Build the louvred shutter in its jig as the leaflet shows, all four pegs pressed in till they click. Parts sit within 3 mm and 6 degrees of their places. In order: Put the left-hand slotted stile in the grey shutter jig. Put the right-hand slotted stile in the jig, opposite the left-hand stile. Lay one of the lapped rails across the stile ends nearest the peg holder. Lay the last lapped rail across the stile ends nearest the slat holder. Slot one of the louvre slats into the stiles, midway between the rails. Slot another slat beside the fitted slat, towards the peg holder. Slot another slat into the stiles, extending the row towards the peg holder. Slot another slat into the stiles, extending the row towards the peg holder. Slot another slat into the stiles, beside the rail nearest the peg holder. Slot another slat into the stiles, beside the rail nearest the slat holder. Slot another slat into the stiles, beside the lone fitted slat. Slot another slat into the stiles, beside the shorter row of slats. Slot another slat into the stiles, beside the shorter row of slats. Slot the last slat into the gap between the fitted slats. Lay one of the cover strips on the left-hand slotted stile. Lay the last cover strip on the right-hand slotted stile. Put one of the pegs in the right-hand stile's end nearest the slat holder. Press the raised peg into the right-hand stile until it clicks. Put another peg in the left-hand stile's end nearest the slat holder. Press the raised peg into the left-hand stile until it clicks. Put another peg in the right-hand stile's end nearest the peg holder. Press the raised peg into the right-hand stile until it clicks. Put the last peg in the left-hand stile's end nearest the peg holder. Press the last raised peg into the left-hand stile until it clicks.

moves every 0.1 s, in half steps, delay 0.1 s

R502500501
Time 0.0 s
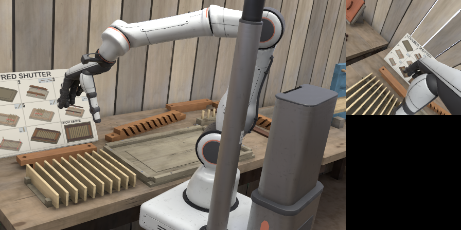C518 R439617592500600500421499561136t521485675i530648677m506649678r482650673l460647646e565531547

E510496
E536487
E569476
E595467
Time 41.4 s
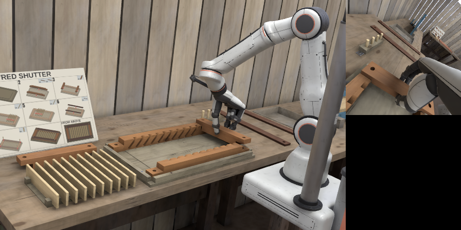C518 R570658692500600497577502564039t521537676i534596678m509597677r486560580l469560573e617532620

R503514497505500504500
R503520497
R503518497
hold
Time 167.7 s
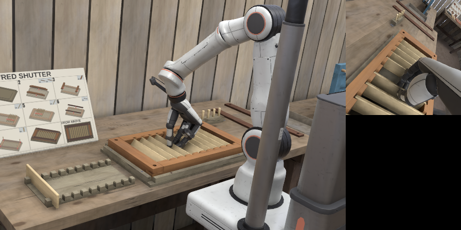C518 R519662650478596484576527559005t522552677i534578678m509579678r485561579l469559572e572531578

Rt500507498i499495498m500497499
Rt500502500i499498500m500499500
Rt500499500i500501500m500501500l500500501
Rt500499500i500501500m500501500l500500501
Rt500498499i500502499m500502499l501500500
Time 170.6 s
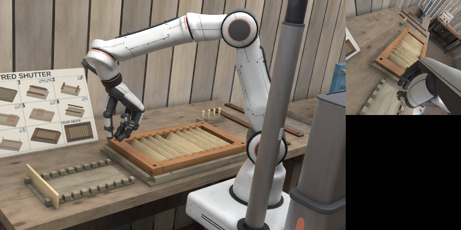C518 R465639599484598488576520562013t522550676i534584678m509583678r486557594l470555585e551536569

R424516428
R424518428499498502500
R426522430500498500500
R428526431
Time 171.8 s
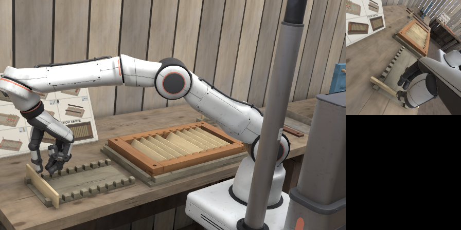C518 R421654558488599489576516563013t522549676i534584678m509583678r486557594l470555585e509574554

hold
hold
R500512500
R500526500502498501500
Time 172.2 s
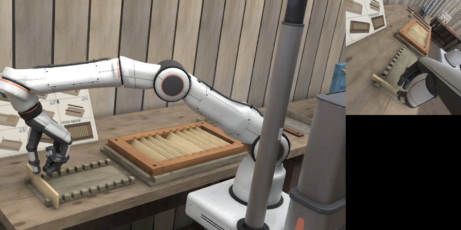C518 R420654557487599489576517563013t522549676i534584678m509583678r486557594l470555585e509574554

R502528501
R502522501
R503518503
R507514504
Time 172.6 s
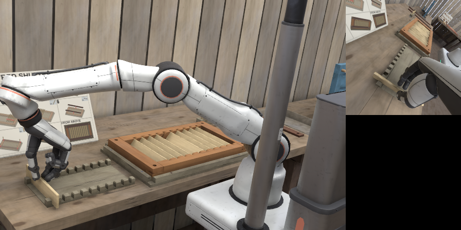C518 R419660557487599489575517564013t522549676i534584678m509583678r486557594l470555585e508576553

R509510505
R509508505
R507504504
hold
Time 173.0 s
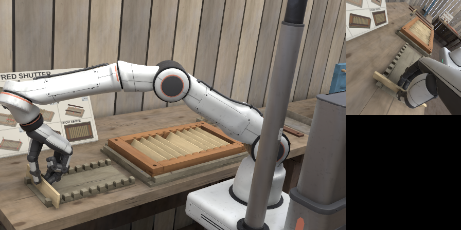C518 R421663558487599489575517564013t522549676i534584678m509583678r486557594l470555585e509575554

hold
Rt500501500i500498500m500497500
Rt500503500i500496500m500495500
Ri500496500m500495500
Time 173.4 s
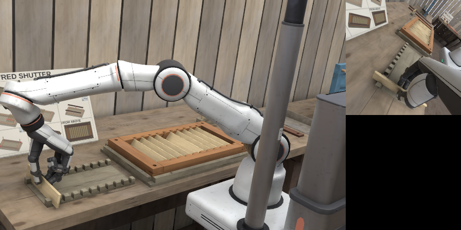C518 R421663558487599489575517564012t522550676i534583678m509583678r486557594l470555585e509574554

Rt500503501i500495500m500495500
Rt500498500i500495500m500499499
Ri500495500m500500499
Rt500504499i499500500m500498499
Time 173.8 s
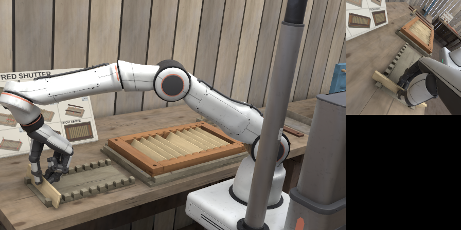C518 R421663558487599489575517564006t522551677i534578678m509578678r486557594l470555585e509574554

Rt500510498i499500499m500496499r500500498l500500498
Rt501513497i499498498m499494498r500500496l501500496
Ri499495498r500500496l501501496
Rr500500496l501501496
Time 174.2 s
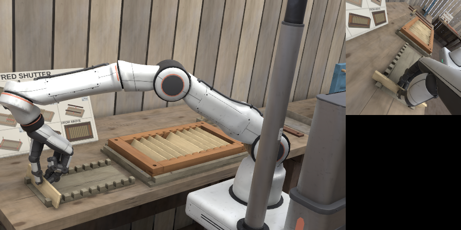C518 R421663558487599489575517564004t521553676i534578678m509578678r486557592l470556583e509574554

Rr500500496l501501496
R503494500r500500496
R507474504r500501496l500501497
R512454510499500502500r500501496l500501497
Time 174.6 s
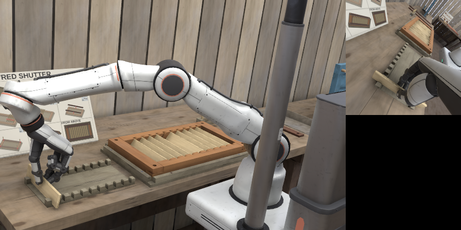C518 R421663558487599489575517564004t521552676i533578678m509577678r486557587l470557578e509574554

R531452526497500503500
R550462543496502505500r500501496l500501497
R567466557495502506500
R577464567495500506500
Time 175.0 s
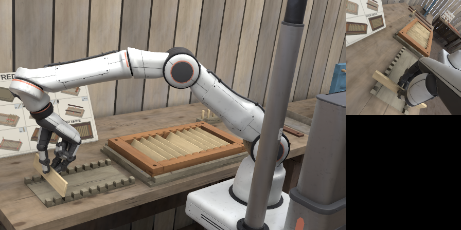C518 R427654564484598488575520563004t521552676i533578678m509577678r486558583l470558575e516563557

R580464570496500507500r499502498l500501499
R583464573496502507500
R582466570495502506500
R581468571495500506500
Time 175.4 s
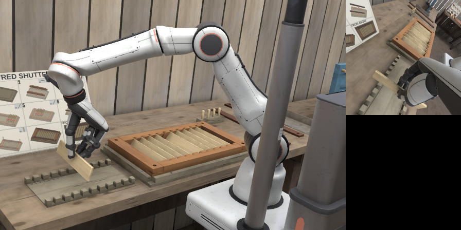C518 R443647579477596484573528562004t521552676i533578678m509577678r486560580l469559573e536544565

R581472571496500505500
R581476574496500505500
R583480575495500506500
R583484573495502506500
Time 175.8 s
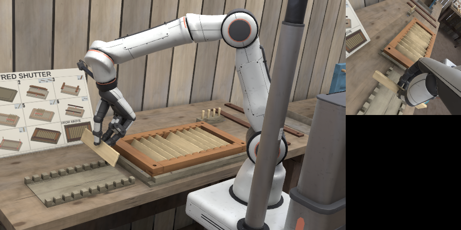C518 R460641594471593479571536560004t521552676i533578678m509577678r486560580l469560572e555535569

R584488574495502506500
R581494574496502507500
R584498577496500507500
R583498573496500505500
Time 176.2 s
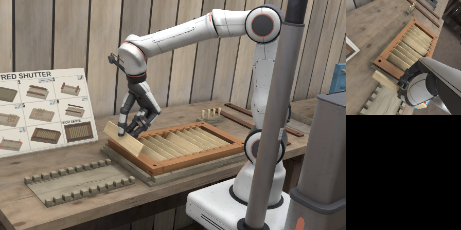C518 R478639611464590475569544558004t521552676i533578678m509577678r486560580l469560572e572530570

R583498575496502505500
R583500575496502507500
R583500575496502507500
R583502575496502507500
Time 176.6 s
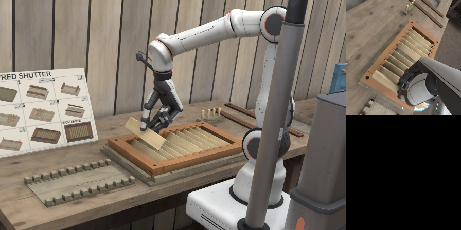C518 R496639627459586471566550556004t521552676i533578678m509577678r486560580l469560572e582529567

R581506574496500507500t500510497m500494497r500501499
R580512573495500506500
R580518573495502506500
R579524574496502507500
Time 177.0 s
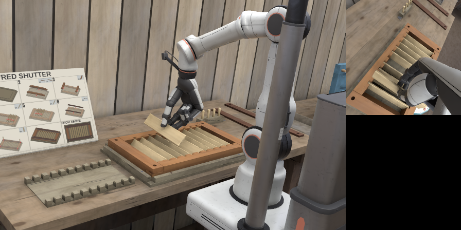C518 R514640643453582467562557553004t521552676i533578678m509577678r486560579l469560572e584529567

R578528572498502506500
R574530568498502506500
R557526553499500504500
R540520539499500502500
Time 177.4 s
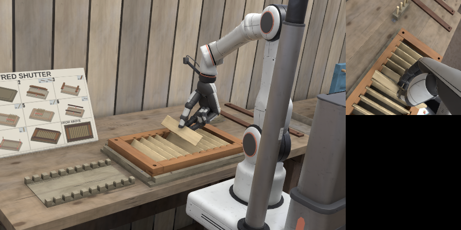C518 R530646658448577464559563550004t521552676i533578678m509577678r486561579l469560572e582530574

R520510520
hold
hold
R498500499
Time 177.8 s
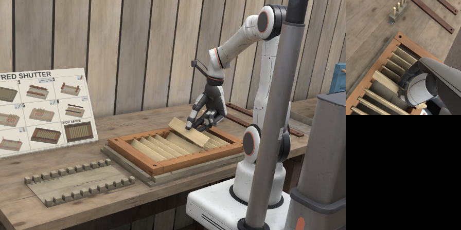C518 R536649664447576463558565550004t521552676i533578678m509577678r486561579l469560572e581530579

hold
R500502497506500500500
R500506497508498499500
R497508495
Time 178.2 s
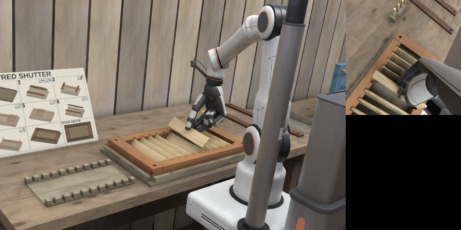C518 R536649664447577464558563551004t521552676i533578678m509577678r486561579l469560572e581530578

R494512492
R492512491
R492512491
R498510490
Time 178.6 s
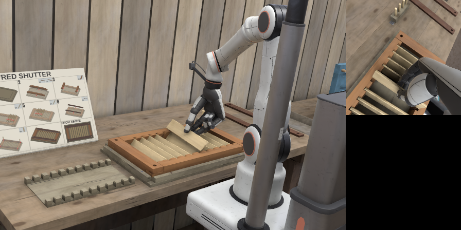C518 R534652662448578466558562553004t521552676i533578678m509577678r486561579l469560572e581530578

R501508490
R499506492
R498506493
R495508493
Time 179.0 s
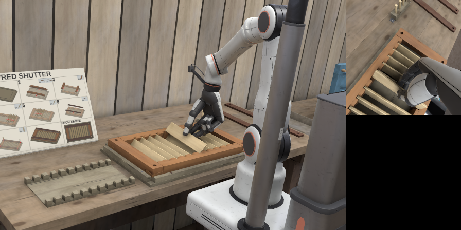C518 R533654661448578466558562553004t521552676i533578678m509577677r486561579l469560572e581530577

R492510494498498499500
R490510497495496496500
R490506499494494495500
R493502502495494496500
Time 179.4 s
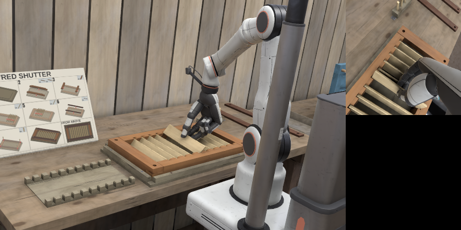C518 R532656660449578464558562552004t521552676i533578678m509577677r486561579l469560572e580530579

R499500502498498499500
hold
hold
Rt500505499i500498500m500497499
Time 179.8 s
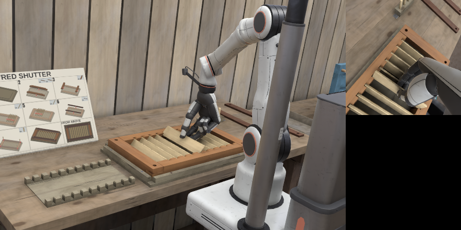C518 R531656660451578461558562552004t521552677i533577678m509577677r486561579l469560572e579531582

Rt500499500i500499500m500499500
Ri500501500m500501500
Rt500499500i500502500m500502500
Rt500499500i500503500m500503500
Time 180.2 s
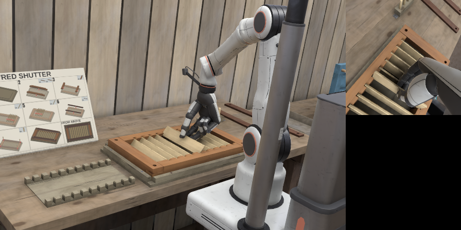C518 R531656660451578461558562552006t521550677i534578678m509577677r486561579l469560572e579531582

Rt500498500i500503500m500504500
Rt500496500i500506500m500509501r500500504l501497503
Rt500498500i500506500m500510501r500498505l500498504
Ri500507501m500510502r500497510l501497508
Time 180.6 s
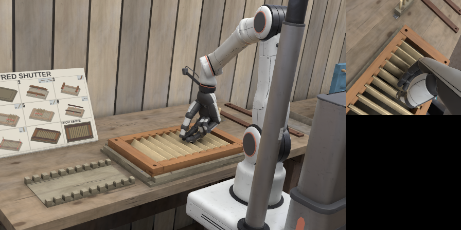C518 R531656660451578461558562552012t521547677i533581677m509580676r486560581l469558574e579531582

Rt500501500m500509503l500500505
Ri501506501m500509503r500500505l501500503
Rm500509503r500500503l501500502
Ri501506501m500510503r500500503l500500502
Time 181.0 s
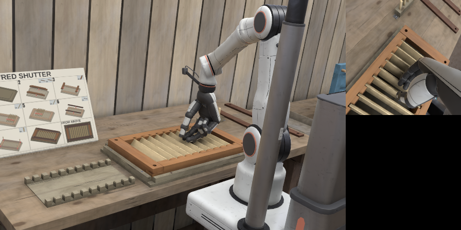C518 R531656660451578461558562553015t521547677i533584677m509583676r486558590l469557580e579531581

Rr500500503l500500502
Rm501510504r500500502l500500502
R507496504i501505502m501511504
R518478513i502506502l501499501
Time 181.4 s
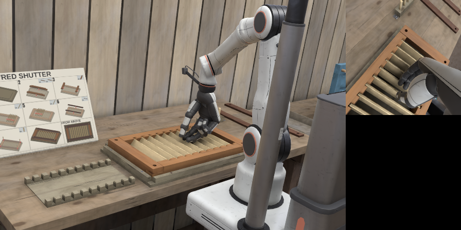C518 R531655660451578461558562552016t521548677i533585677m509584677r486558593l469556583e579531581

R521456515l501499501
R515436510i500498500m500503501
R507432504i499496499m500494498
R503442500i499496499m500492498
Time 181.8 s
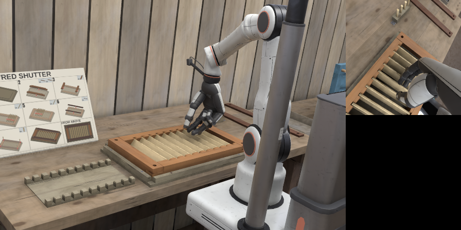C518 R534645662451578462558562552022t521548677i535589679m509593680r486557594l470555584e581530578

R500464500
R500484500i500499500
R500496500i500499500
hold
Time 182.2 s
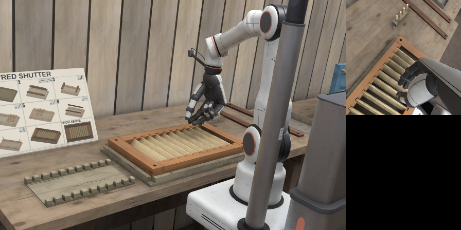C518 R534638662451578461558562553017t521547677i534586678m509586678r486557594l470555584e582530575

hold
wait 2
R500502497
hold
hold
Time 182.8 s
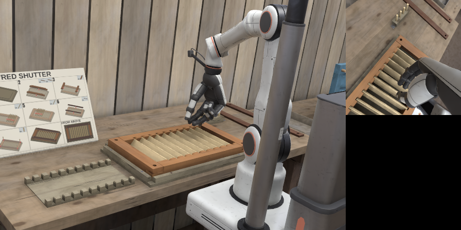C518 R534639662451578461558562552017t521548677i534585678m509586678r486557594l470555584e582530575

hold
Rt500498500i500503501m499499499
Rt500485503i499519504m498490492
Rt500463503i497540504m498474465
Rt500448499i493549499m500476443
Rt501456496i489542494m501490443
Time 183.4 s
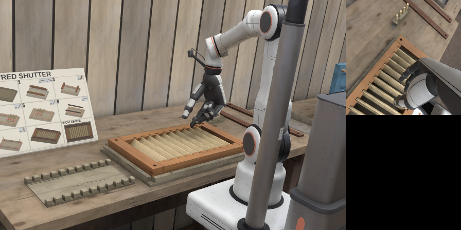C518 R534639662451578461558562552047t521522680i532616683m507564653r486557594l470555584e582530575

Rt501472495m502500468
Rt500488497i495510497m501501489
Rm500501495
Rm500502497
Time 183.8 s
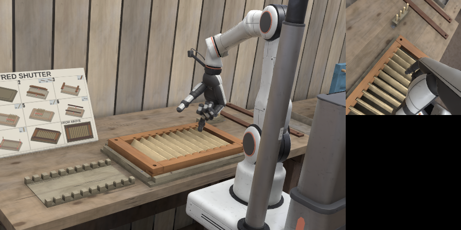C518 R534639662451578461558562552098t521485675i522648676m509560609r486557594l470555584e582530575

R511498509501500498500t500510501i499496501
R524498528504500495500t500516501i499491501
R541498550505500491500t500516501i500488501
R555498568508500488500t500513500i500492499
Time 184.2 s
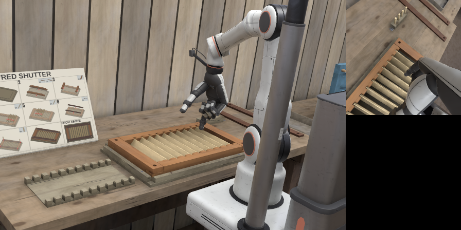C518 R538639666453580463560560553080t521497676i521636680m509562606r486557594l470555584e582530576

R562498579510502488500t500513500
R563498580512502486500t500514500i500495499
R563496580512502486500t500513500i500490500
R565496581512502486500t500511496i500488500
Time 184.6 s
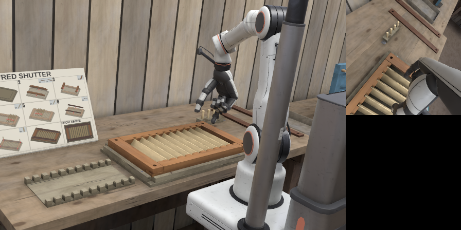C518 R552639684461586468565550557060t521514677i521629678m509562606r486557594l470555584e581532585

R566498582513502485500t500509491i500489500
R565498581513502485500t501509484i500488494
R563498580513502485500i500488488
R563498580513502485500t501503491i501491487
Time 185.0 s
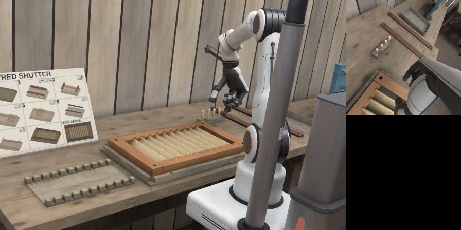C518 R567638703470592476571539559037t522528664i521611675m509562606r486557594l470555584e581535596

R565502578513502485500t500502496i500496491
R563508577512502486500i500499497
R563518580512502486500i501498495
R559528576513502485500
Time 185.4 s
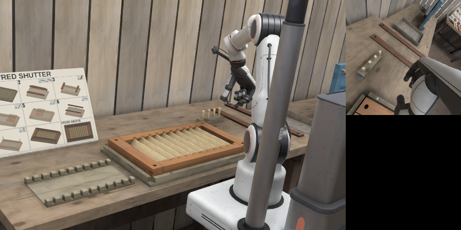C518 R581640721479596483575527561031t523531658i522604663m509562606r486557594l470555584e582540607

R559538573513502485500t501499500
R556546571513502488500
R554554569513502488500t500499500
R554556566513502488500
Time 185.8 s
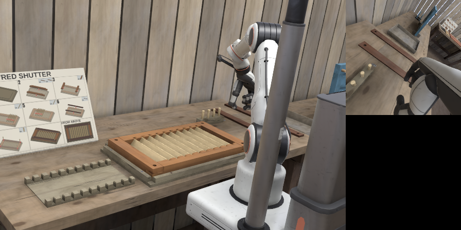C518 R595650738488599490577516561031t523530658i523602659m509562606r486557594l470555584e583548620

R554556566513502488500
R551554564512502489500t500501500
R543546555512502489500
R533536544511502491500
